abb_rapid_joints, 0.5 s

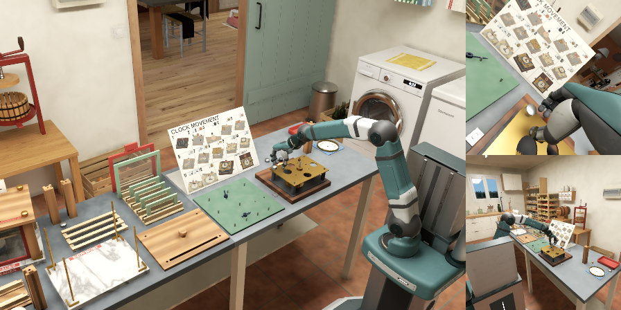R joints 84 22 97 24 0, 133 -599 109, 0 0 -100, 10 -100 0, 31, tips 15 23 124, 21 71 125, 4 68 125. Torso joints 471. Base. Camera 1304 602 1186, -51 -68 -53, -81 59 3
MoveAbsJ [84.5,21.9,97.1,23.9,0.0], vmax, fine, tool0;
g_MoveTo 31.3;
Set_thumb [15.2,23.2,124.3];
Set_index [21.1,70.9,125.4];
Set_middle [3.9,68.2,124.7];
Set_torso [471.3];
Set_base [0.0,0.0,0.0];

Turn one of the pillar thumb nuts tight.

MoveAbsJ [84.1,26.0,91.0,25.8,-0.1], vmax, fine, tool0;
Set_thumb [15.1,23.4,124.3];
Set_index [21.1,69.9,125.5];
Set_middle [4.0,70.5,125.1];
Set_base [0.2,0.0,0.0];
